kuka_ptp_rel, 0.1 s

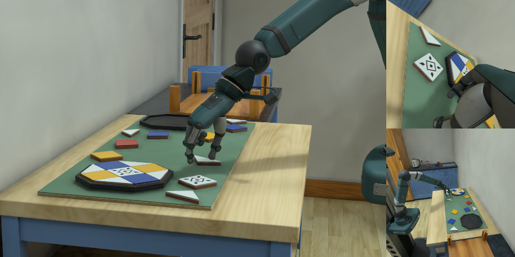R joints -45 16 108 17 -18, 451 402 46, 16 -10 -98, 51 86 0, 26, tips 15 18 125, 15 75 126, 6 44 74. Torso joints 475. Camera -49 1632 408, 38 -90 -22, -92 -39 2

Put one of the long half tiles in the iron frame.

PTP_REL {A1 1.45, A2 -1.17, A3 1.06, A4 0.09, A5 -0.17}
GRIP(25.1)
